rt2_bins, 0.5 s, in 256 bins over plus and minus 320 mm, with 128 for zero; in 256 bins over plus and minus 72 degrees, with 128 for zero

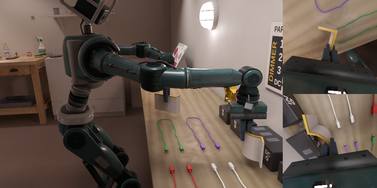R 461 -620 105, 0 -1 -100, -91 42 -1, 5. L 379 -131 106, 0 1 -100, -83 -56 -1, 5. Base. Camera -72 -1232 494, 26 92 -28, 96 -29 -5

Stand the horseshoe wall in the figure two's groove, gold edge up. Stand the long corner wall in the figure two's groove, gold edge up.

0 128 144 160 128 129 147 239 126 131 157 128 129 96 239 128 128 128
